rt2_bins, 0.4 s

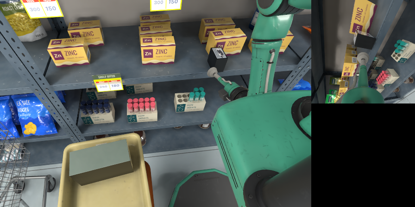R 462 57 939, 95 16 -25, -18 -37 -91, 40. Camera -94 363 1480, 61 -7 -79, -12 -99 0

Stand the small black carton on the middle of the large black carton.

0 127 117 129 130 117 118 0
